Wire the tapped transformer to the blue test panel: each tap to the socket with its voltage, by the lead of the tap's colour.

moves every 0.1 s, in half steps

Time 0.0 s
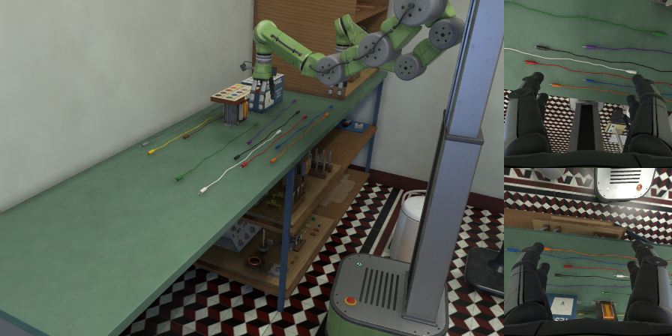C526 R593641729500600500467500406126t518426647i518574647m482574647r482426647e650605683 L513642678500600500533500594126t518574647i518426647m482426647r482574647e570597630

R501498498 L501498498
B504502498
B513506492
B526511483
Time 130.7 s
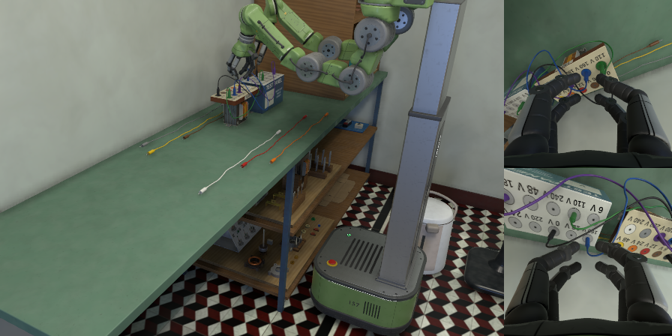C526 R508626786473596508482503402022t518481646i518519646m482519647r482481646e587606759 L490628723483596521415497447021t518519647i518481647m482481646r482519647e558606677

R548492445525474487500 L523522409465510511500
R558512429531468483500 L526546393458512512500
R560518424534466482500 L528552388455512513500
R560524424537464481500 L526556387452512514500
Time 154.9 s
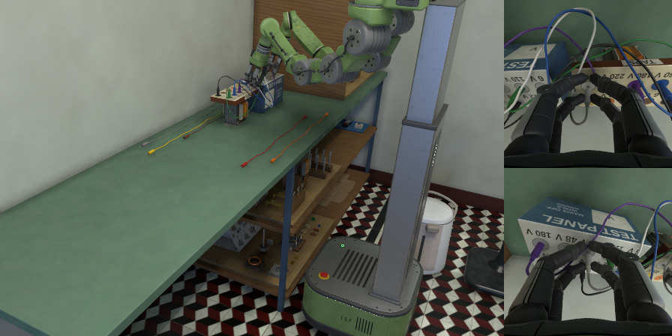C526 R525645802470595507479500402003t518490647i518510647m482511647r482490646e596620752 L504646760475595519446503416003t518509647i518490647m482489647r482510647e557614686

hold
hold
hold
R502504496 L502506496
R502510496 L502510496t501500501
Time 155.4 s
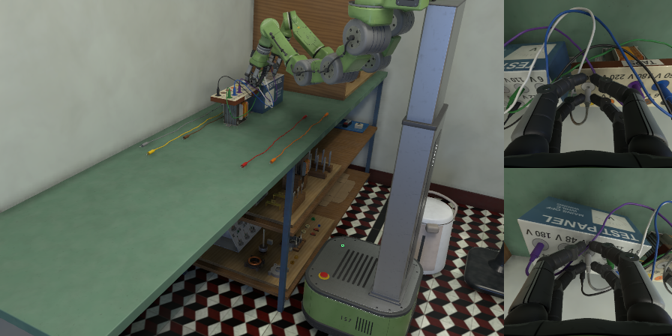C526 R525645802470595507479500402003t518490647i518510647m482511647r482490646e596620752 L504647760475595519446503416003t518510646i518490647m482489647r482510647e557614686

R501512498 L500512496
R501510498 L500512496r500467481
R501510498 Lm500532482
R501508498t500503500i500497500m500480490r500519491 L502510496t500497500i500503500m500518492r500481491
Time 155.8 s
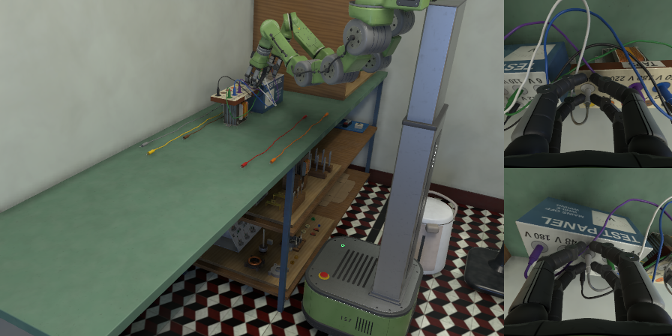C526 R526646802470595507478501402003t518490647i518510647m482511647r482490646e596621752 L504648759475595519446503416003t519510647i518490647m482489647r482510647e557615685

R501504498t500506500i500495500m500493498r500506498 L502508496t500495500i500505500m500506498r500494498
Rm500497499r500502500 L501506498t499495500m500502499r500498499
R501502498t500506500i500494500m500498500r500501500 L501504498t500494500i500505500m500502500r500499500
R501500498t500495499i500503499 L501502498t500504499i500496499m500502499
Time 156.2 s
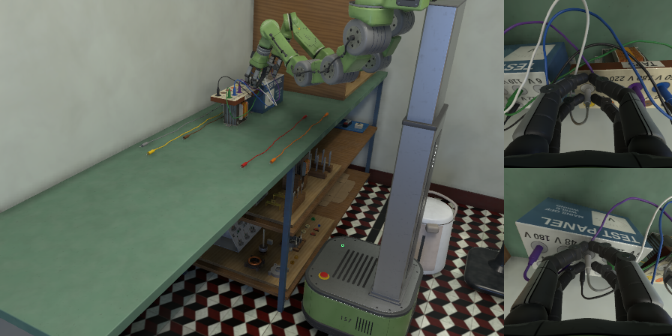C526 R526646802470595507478500402000t518495648i518507648m482512647r482488647e596621752 L504648759475595519446503416000t518507648i518493648m482488647r482512647e557615685

Rt500488499i500510499m500503499r500497499 Lt500510498i500492499m500497499r500503499
Rm500504499r500497499 Lt500512498i500492499m500497499r500504499
Rt500494500i500507500r500496499 Lt500511499m500496499
Ri500502500r500498500 Lm500498500
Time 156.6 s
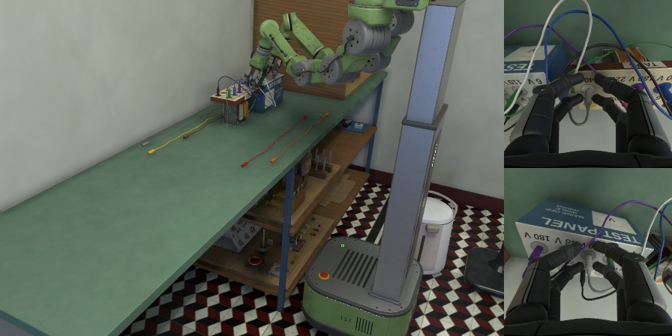C526 R526647802470595507478500402016t518484647i518516646m482515647r482485646e596621752 L504648760476595519446503416015t519517645i518486646m482485646r482516646e557615685

Lt500505501r500501500
Rm500499500 Lr500499500
Rm500499500 Lt500501502r500499500
Lt500500502
Lt500499502
Lt500499501
Lt500498501
hold
Lt500498500
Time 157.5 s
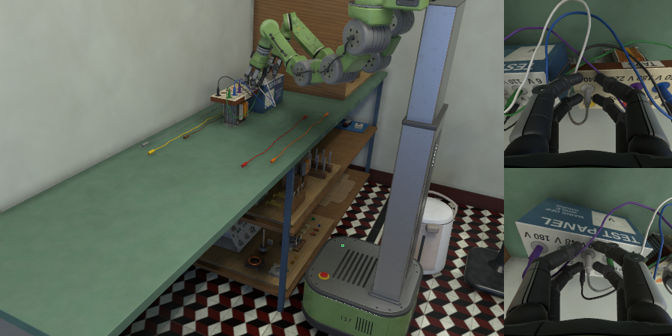C526 R526647802470595507479500402015t518484647i518516646m482515647r482485646e596621752 L504648759475595518446502416015t519517647i518485646m482484646r482515646e557615686

Lt500498500
hold
Lt499497499
R501494498 L502498496
R499476497 L501476498498500499500
R499460497499500497500 L501452498496500500500
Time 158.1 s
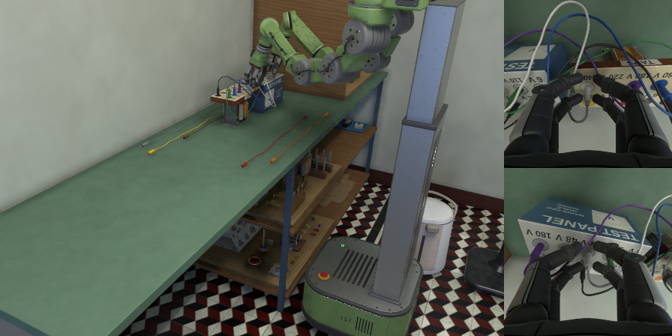C526 R525644802470595507478500402015t518484647i518516646m482515647r482485646e596620752 L504645760476595517446502416013t518514646i518485646m482484646r482515646e557614686

R502468496 L501458498495500502500t501500500
L502484496497500501500t501501500
hold
hold
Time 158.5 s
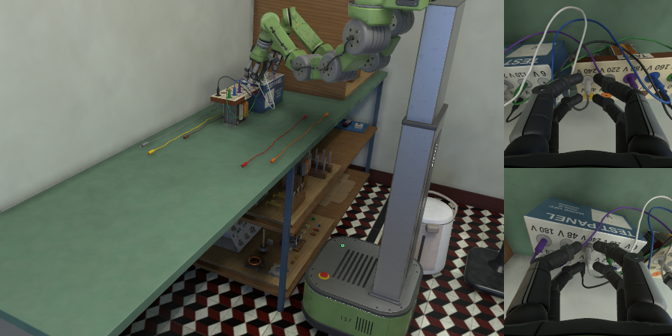C526 R526641802472596506478500402015t518484647i518516646m482515647r482485646e595618753 L504642759475596516446500416014t518515647i518485646m482484646r482515646e556610688

hold
Rt500505500i500495500m500495500r500505500 Lt500495500i500505500m500504500r500496500
hold
Rt500505500m500495500 Lt500495500r500495500
Rt500505500i500495500m500495500r500505500 Lt500495500i500505500m500504500r500495500
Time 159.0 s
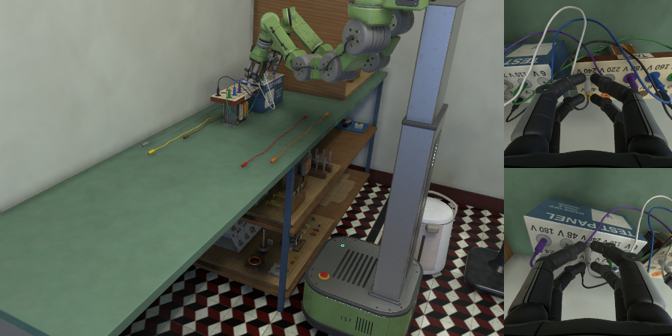C526 R525641802472596506479500402005t518490647i518511646m482510647r482489646e595618753 L504642760475596516446500416004t519510647i518490646m482488646r482511646e556610688

Rt500505500i500495500m500495500r500505500 L502498496t500495500i500505500m500504500r500495500
Rt500505500i500495500m500495500r500505500 Lt500495500i500505500m500504500r500495500
Rt500505500i500495500m500494500r500505500 Lt500495500i500505500m500504500r500495500
Rt500506500i500495500m500494500r500506500 Lt500495500i500506500m500505500r500495500
